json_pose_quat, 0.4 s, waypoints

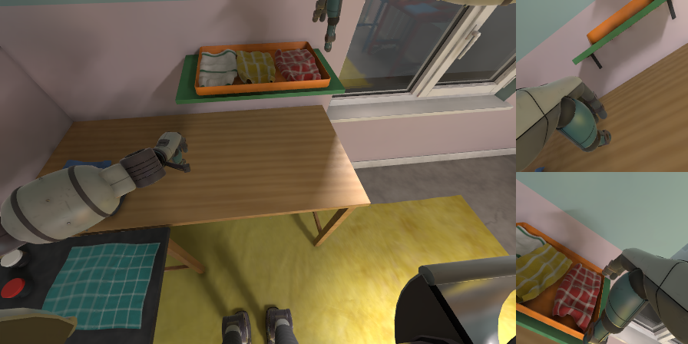R 804 -282 516, 24 0 -97, 97 -1 24, 119, tips 21 -13 151, 30 128 154, 6 130 155. L 626 235 180, 35 -1 -94, -94 0 -35, 25, tips 21 -35 153, 30 -81 154, 6 -81 154. Base. Head -6 54. Camera 112 -7 750, 58 -6 -81, -10 -100 0
{"right": {"position": [0.804, -0.282, 0.516], "rotation": [0.084, 0.704, 0.700, 0.085], "gripper": 0.119, "thumb": [0.021, -0.013, 0.151], "index": [0.030, 0.128, 0.154], "middle": [0.006, 0.130, 0.155]}, "left": {"position": [0.626, 0.235, 0.180], "rotation": [0.122, -0.696, 0.696, -0.126], "gripper": 0.025, "thumb": [0.021, -0.035, 0.153], "index": [0.030, -0.081, 0.154], "middle": [0.006, -0.081, 0.154]}, "base": [0.000, 0.000, 0.000], "head": [-0.099, 0.951]}

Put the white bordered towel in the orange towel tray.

{"right": {"position": [0.779, -0.285, 0.514], "rotation": [0.089, 0.701, 0.702, 0.089], "index": [0.030, 0.130, 0.154]}, "left": {"position": [0.621, 0.233, 0.185], "gripper": 0.032, "thumb": [0.021, -0.032, 0.153], "index": [0.030, -0.083, 0.154], "middle": [0.006, -0.083, 0.154]}, "head": [-0.097, 0.951]}
